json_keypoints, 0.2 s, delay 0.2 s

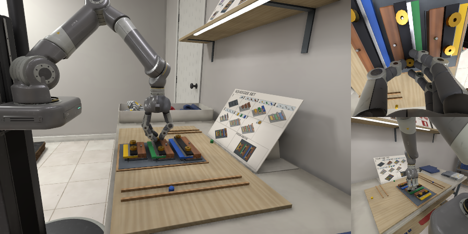R 504 4 74, 1 0 -100, -99 11 -1, 18, tips 0 -20 176, 30 7 178, 0 21 179, -30 7 177. Base. Camera 448 -776 341, 16 96 -23, 99 -16 4
{"arm": {"points": [503.0, 3.7, 194.3, 522.8, 1.6, 74.5, 485.3, 5.7, 74.1], "thumb": [0.0, -19.6, 175.8], "index": [30.3, 7.3, 177.5], "middle": [0.0, 21.3, 178.6], "ring": [-30.3, 6.9, 177.5]}, "base": [0.0, 0.0, 0.000]}

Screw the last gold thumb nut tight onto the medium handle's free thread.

{"arm": {"points": [502.7, 3.5, 191.9, 528.3, 0.8, 72.0, 478.4, 6.0, 71.8], "thumb": [0.0, -27.9, 175.8], "index": [30.3, 18.3, 178.0], "middle": [0.0, 28.5, 178.6], "ring": [-30.3, 18.1, 177.9]}}
